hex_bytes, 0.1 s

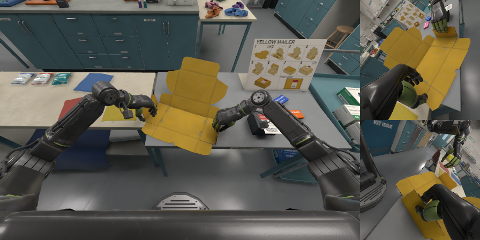R 196 566 348, -9 100 -1, -99 -9 -9, 0, tips 17 45 122, 18 58 126, 5 54 124, -12 50 120, -27 54 109. L -147 496 377, 0 100 0, -77 0 -63, 34, tips 15 -23 124, 21 -71 125, 5 -71 125, -13 -72 122, -28 -74 109. Base. Head 0 54. Camera 1428, 0 81 58, 100 0 0

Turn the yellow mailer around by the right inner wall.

8077FE8057FF81176FFFF800800800800800800800800800800800800800800800800800800800800800A5F800800800800800800800800800800800800800800800800800800800800
